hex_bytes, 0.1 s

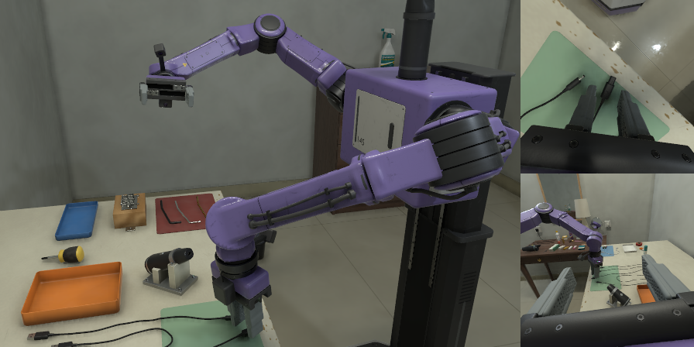R -214 226 1040, 23 7 -97, -97 -11 -23, 94. L -24 535 645, 10 99 10, 70 0 -72, 32. Camera 1386, 0 37 93, 100 0 0

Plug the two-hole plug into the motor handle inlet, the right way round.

8008008008008008000007FC80281A800800800A87
